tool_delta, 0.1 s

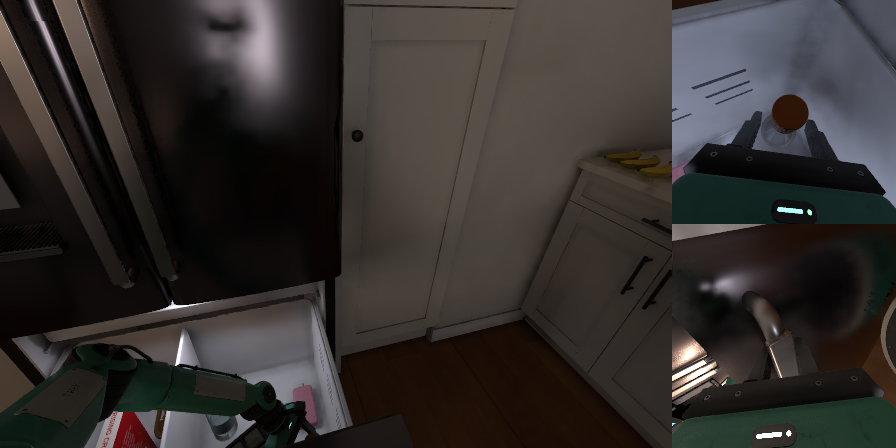R 29 695 151, -49 47 73, 13 87 -48, 33. L -67 924 370, 61 76 -22, -34 0 -94, 64. Base. Head 17 32. Camera 1344, 0 53 85, 100 0 0

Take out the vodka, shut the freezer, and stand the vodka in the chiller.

R496495499500499501467 L500499509500499500460 B500500500
